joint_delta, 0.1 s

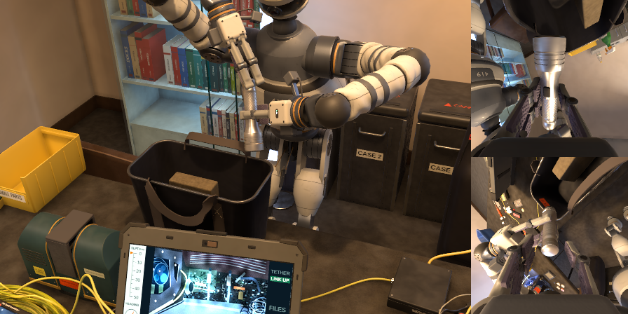R joints 155 21 77 88 -45 -66 112, 388 41 385, 25 47 -85, -66 -55 -50, 56. L joints 130 36 64 69 2 -82 71, 424 64 321, -33 -87 -37, 83 -45 32, 29. Torso joints 420. Camera 1383 476 900, -75 -36 -55, -40 91 -5

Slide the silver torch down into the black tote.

R492497498503493508502460 L501500501500500499501471
